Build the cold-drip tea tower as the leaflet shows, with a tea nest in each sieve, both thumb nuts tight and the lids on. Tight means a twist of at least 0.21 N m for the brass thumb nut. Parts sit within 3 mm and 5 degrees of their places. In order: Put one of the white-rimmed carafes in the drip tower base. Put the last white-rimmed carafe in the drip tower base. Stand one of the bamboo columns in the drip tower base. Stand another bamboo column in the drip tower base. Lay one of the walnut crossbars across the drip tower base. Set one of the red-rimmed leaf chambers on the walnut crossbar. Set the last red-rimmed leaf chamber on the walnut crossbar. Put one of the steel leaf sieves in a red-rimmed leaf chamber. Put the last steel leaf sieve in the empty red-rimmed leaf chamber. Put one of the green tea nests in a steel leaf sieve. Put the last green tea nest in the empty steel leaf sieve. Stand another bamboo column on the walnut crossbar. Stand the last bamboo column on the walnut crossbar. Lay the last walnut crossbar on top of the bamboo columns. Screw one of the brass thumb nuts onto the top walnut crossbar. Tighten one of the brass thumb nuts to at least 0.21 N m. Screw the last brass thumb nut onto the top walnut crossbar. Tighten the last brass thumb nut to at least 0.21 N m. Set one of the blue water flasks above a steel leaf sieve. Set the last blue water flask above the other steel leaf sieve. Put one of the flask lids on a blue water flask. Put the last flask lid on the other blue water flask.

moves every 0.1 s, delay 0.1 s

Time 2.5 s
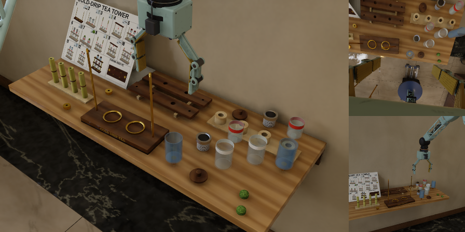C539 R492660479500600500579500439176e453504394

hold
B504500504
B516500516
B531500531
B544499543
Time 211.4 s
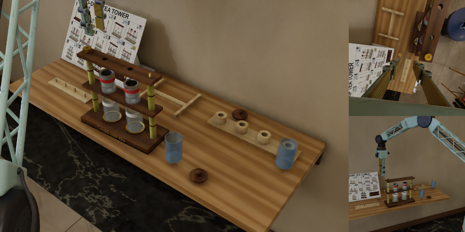C539 R428661566500600498453498412048e428528457

R504554520502470500500
R503556517503470500503
R502556513503470500500
R502556510502471500500
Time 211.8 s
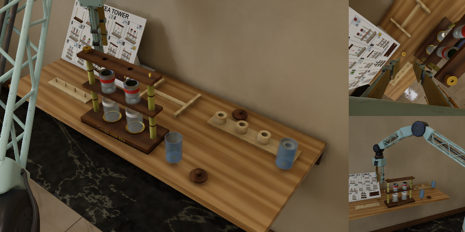C539 R430686574500600498501498400051e429549470

R501557508502471500500
R501558506502470500500
R501556504502470500500
R501553503502473500500
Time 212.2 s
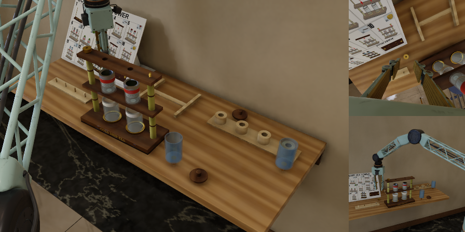C539 R430707577500600498540498408051e429561476

R500546501502477500500
R500533500502485500500
R500521500502493500500
R500510499
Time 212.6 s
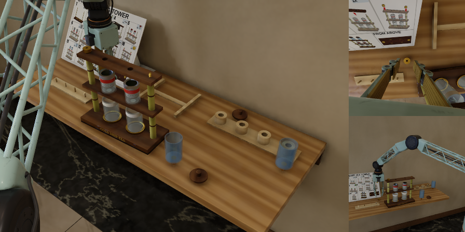C539 R431724578500600499565499424051e429574480

hold
hold
hold
hold
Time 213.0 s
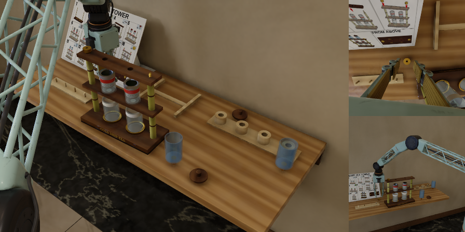C539 R430725577500600500565500424051e429574480

R500505500
R500511500
R500519500
R500521500
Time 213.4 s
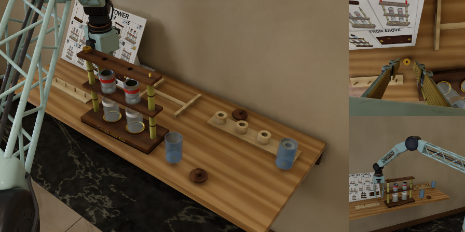C539 R430730577500600500565500424051e429577481

R500517500
R500511500
R500504500
hold
